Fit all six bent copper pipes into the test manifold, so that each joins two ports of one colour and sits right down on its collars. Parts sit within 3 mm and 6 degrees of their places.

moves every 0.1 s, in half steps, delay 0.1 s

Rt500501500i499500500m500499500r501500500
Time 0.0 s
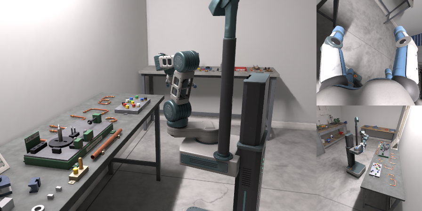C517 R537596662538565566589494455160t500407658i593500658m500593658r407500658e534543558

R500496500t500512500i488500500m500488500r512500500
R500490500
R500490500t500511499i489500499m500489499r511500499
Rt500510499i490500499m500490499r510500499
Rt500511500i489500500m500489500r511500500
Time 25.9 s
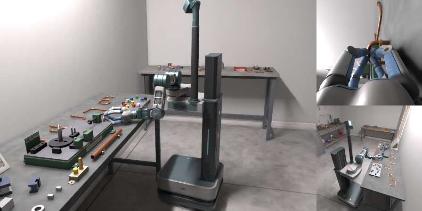C517 R416639647401499490506571430012t500485658i516500656m500516656r484500656e506589669

R508496503501500488500t500486499i514500501m500513501r486500501e508456501
R506490499501500474500t500493500r492500501
R502484502504500461500m500503500
R496480504507500451500
R492482503506500445500m500501500
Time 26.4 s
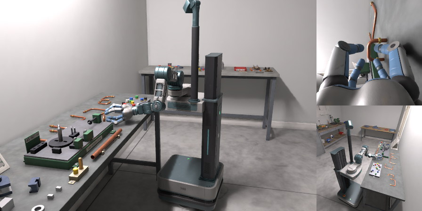C517 R418638648402516490519570431045t500467657i532500657m500531657r468500657e508574671

R492482499506500441500
R490484499506500441500
R488486497506498443500
R486490498506498445500
R484494498504500449500
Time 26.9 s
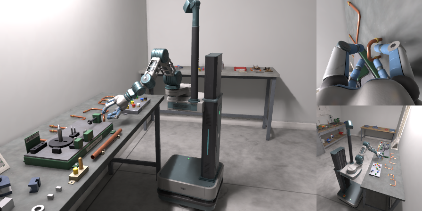C517 R417635648423563492552555434046t500467658i532500658m500532657r468500657e503550692

R482500500505500451500
R484504500505500455500
R484508500502500466500
R486514502502500478500
R492510501501500488500
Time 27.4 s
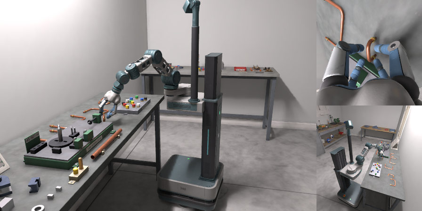C517 R414636647455589495570533437046t500467658i532500658m500532657r468500657e491553697

hold
hold
hold
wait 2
Rt500505500i495500500m500496500r504500500
hold
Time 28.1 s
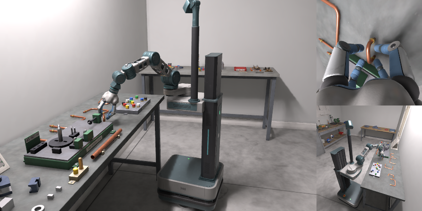C517 R413637647460591496572529437046t500467658i532500658m500532657r468500657e489556696

Rt500505500i495500500m500496500r505500500
Rt500505500i495500500m500496500r505500500
Rt500505500i495500500m500496500r504500500
Rt500505500i495500500m500496500r505500500
Rt500505500i495500500m500496500r505500500
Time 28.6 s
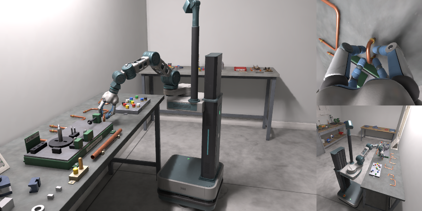C517 R413637647459591496572529437032t500475658i525500658m500527657r474500657e489556696

Rt500505500i495500500m500496500r505500500
Rt500505500i495500500m500496500r505500500
Rt500501500i497500500m500496500r505500500
Ri500500499m500495500r505500500
Rt500505498i495500498m500497499r503500499
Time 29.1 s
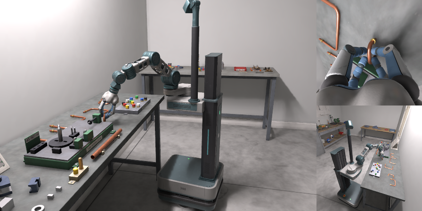C517 R413637647459591496572529437022t500480658i520500658m500522658r481500658e489556696

Rt500510496i488500494m500491495r509500495
Rt500514494i481500491m500484492r516500491
R500488502t500513493i481500490m500483490r517500490
R500468502m500483491r516500491
R505446511500494500500t500512494m500484492
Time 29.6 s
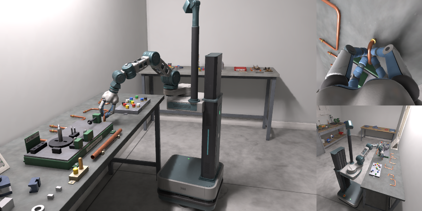C517 R413635647459591496572529437018t500483657i518500657m500519657r483500656e489555697

R515432530500486500500r515500492
R526430553500474500500
R536442574500460500500
R544458592500452498500
R552470603500446498500e545442618
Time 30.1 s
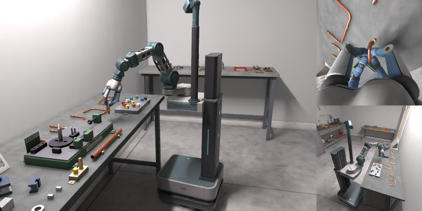C517 R419619660461591486585530456018t500483657i518500657m500519657r483500656e495541712

R554480607500444498500
R554486607500442498500
R552494609502442498500
R552498609502442498500
R551502601500444498500
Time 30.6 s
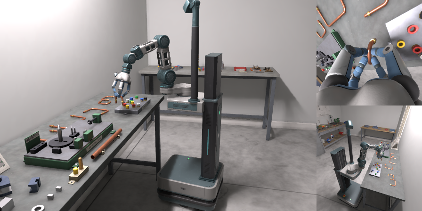C517 R433615688473591469595530504018t500483657i518500657m500519657r483500656e507530742

R547506593500450498500
R539510580500456498500
R531514565500464498500
R521518546500474498500m501484492e492500535
R513520527502484498500m501484492e482500534
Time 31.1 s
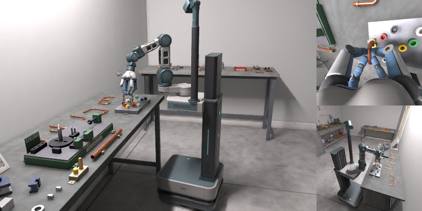C517 R444618709487591461586530541018t500483657i518500657m500519657r483500656e512530760

R506516513m501484492e483500526
R503508506500498498500m501484492e490500515
Rm501484492
R500500500m502484492
Rm502484492
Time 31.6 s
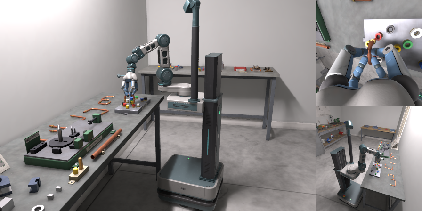C517 R446621712490591460584529545018t500483657i518500657m500519657r483500656e509530766

Ri482499491m502484492r515499492
Ri482499491m502484492r515499492
R498500504502500502500i482499491m502484492r515499492
R493500509506500501500i482499491m502484492r515499492
R493502509506502501500i482499491m502484492r515499492e494502505
R494508505504502502500i482499491m502484492r515499492e491502509
R498512504i482499491m502484492r515499492e489502507
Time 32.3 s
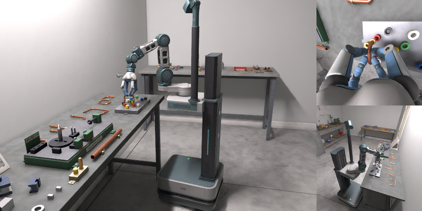C517 R445621713489592463584528546018t500483657i518500657m500519657r483500656e509530766

R500514502i482499491m502484492r515499492e490500505
R502514500i482499491m502484492r515499492e490502503
R500512500i482499491m502484492r515499492e490502503
R500508500i482499491m502484492r515499492
R500504502i482499491m502484492r515499492
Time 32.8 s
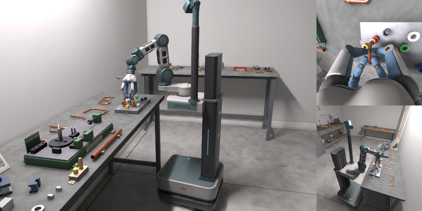C517 R444625713489593464584528546017t500483657i518500657m500519656r483500656e506530767

Rm502484492r515499492
Rm503484492r515499492
R500500500t501511495i482499490m503484492r515499492
R500504500i481499490m503484492r515499492
R500514500i481499490m503484492r515499492
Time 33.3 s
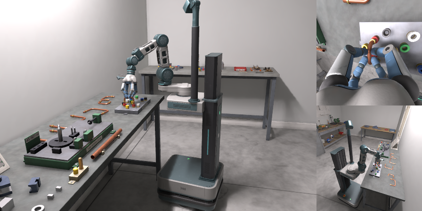C517 R445625714489593464585528545017t500483657i518500657m500519656r483500656e506530767

R500518500i482499491m503484492r515499492e484502504
R500518500i482499491m503484492r515499492e485504508
R500512502i481499491m503484492r515499492
Ri481499490m503485492r515499492
Ri482499490m503485492r515499492
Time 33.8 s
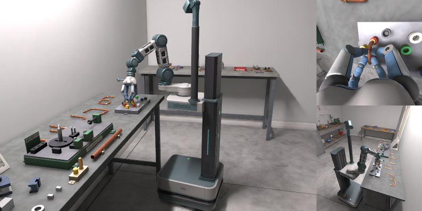C517 R445629713489593464584528546017t500483657i518500657m500519656r483500657e504531768

Ri482499490m503485492r515499492
Ri482499490m503485492r515499492
Rt500506497i491499495m501492496r508499496
Rt500501500i500500501m500501500r501500500
R500500502t500498500i502500500m500502500r498500500
R500500504t500496500i504500500m500504500r496500500
R501488506t500493500i507500500m500507500r493500500
R503468512t500492500i507500500m500508501r493500500
R504450516t500495500m500503501
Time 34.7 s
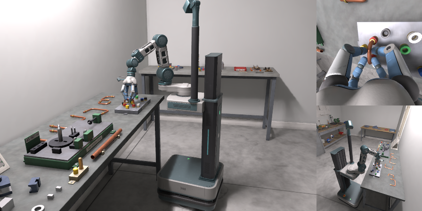C517 R445628714489593464584528546026t500478658i522500658m500523657r478500657e505530769

R506440515t500499500i501500500r498500501
R503452510
R501476506m500499500
hold
hold
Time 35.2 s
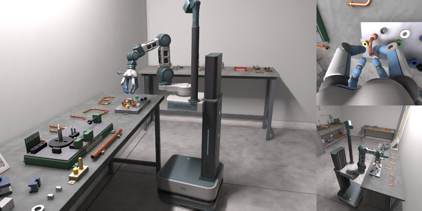C517 R446616717488593464584528546033t500474658i526500658m500526658r474500658e511530773

hold
R491500507500516496500t500499500i501500500m500501500r499500500
R481500514501532492500
R474500519501546490500
R468500522499554488500t500499500i501500500
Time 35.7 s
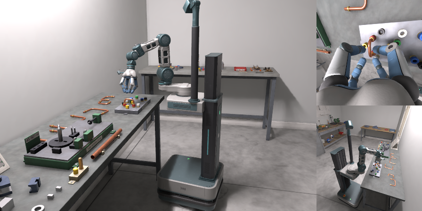C517 R444616719487593466590525536034t500473658i527500658m500527658r473500658e510530772

R467500526499556488500
R467500526499556490500
R466500524497556492500
R466500524497558492500
R467500526495558492500
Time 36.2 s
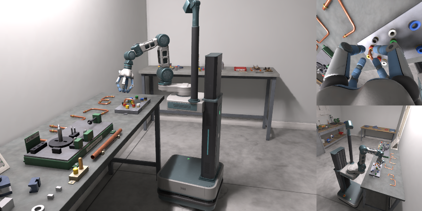C517 R434616725481594472598516485035t500472658i527500658m500527658r473500658e508530771

R469500526495556492500
R469500526495556494500
R466502524494556497500
R466502524492556497500
R466502524492558497500
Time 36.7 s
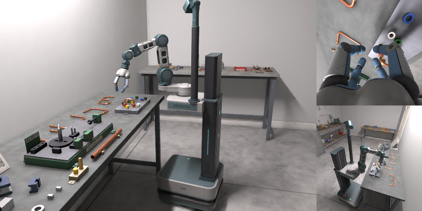C517 R425617732474594480577508437036t500472658i527500658m500527658r473500658e506530768

R467502526492558497500
R466502524490556499500
R467502526490556499500
R467502526490556501500
R466504524488556501500
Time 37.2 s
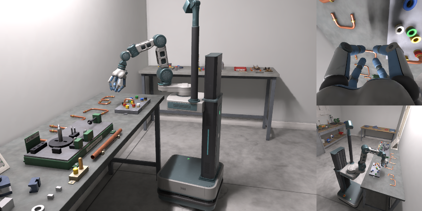C517 R416617739467594487534499406036t500472658i527500658m500527658r473500658e502531766

R468504524486556502500
R467504526486556504500
R467506526486556504500
R468506524485554506500
R467506526483554506500
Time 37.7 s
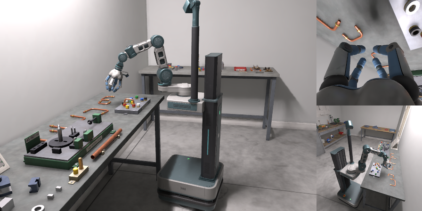C517 R407618746461592494482486403036t500472658i527500658m500527658r473500658e498531763

R467508526480554504500
R466510524480554502500
R466512524478554500500
R469514526476552501500
R467520528474550501500
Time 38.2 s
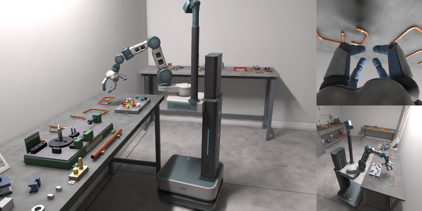C517 R397621753457590499438469428036t500472658i527500658m500527658r473500658e491533762

R468526524476548501500
R476538517482538500500
R485546512488524499500
R493534507494512501500
R498516502
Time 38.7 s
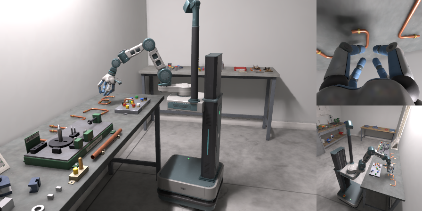C517 R390629758457590499416459463036t500472658i527500658m500527658r473500658e482537763

hold
R500500500500500500500
hold
hold
R496508498501500488500
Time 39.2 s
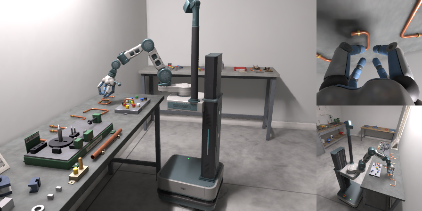C517 R390631759456590499416459465036t500472658i527500658m500527658r473500658e481538763

R489516495501500476500
R483524494500502466500
R481528496500502462500
R483530496500500464500
R485534496500500468500
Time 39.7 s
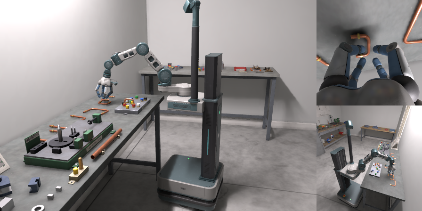C517 R388636758478598499408480466036t500472658i527500658m500527658r473500658e469546762

R487540495501500474500
R490544497502500480500
R494538499
R498530500
R502516500
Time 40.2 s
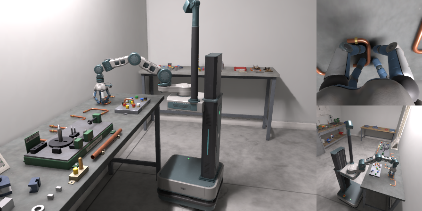C517 R385647757501600500406501466036t500472658i527500658m500527658r473500658e455563761

R500506500
Rr499500500
hold
Rt500505500i495500500m500495500r505500500
hold
Rt500505500i495500500m500495500r505500500
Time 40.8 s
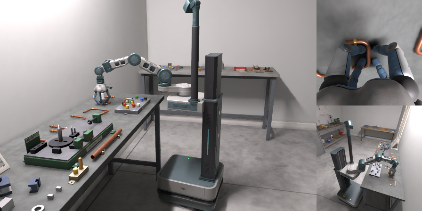C517 R385648757500600500406500466031t500475658i526500658m500525658r475500658e455563760

Rt500505500i495500500m500495500r506500500
Rt500505500i495500500m500495500r505500500
Rt500505500i495500500m500495500r505500500
Rt500505500i495500500m500495500r506500500
Rt500505497i492500496m500492496r508500496
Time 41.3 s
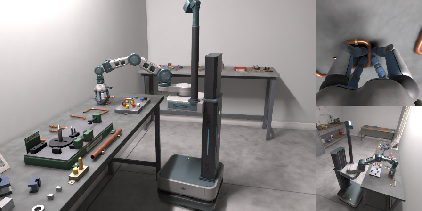C517 R385648757500600500406500466019t500481658i519500658m500519658r481500658e455563760

Rt500515491i477500486m500476486r524500486
Rt500524484i464500473m500463473r536500473
Rt500521487i468500477m500467476r533500476
Rt500516491i474500483m500474482r527500482
Rt500517490i473500482m500473481r528500481
Rt500518489i472500481m500472480r529500480
Ri471500480m500471479r530500479
Rt500507500i491500498m500489496r510500497
Rt500516495i485500491m500485491r515500491
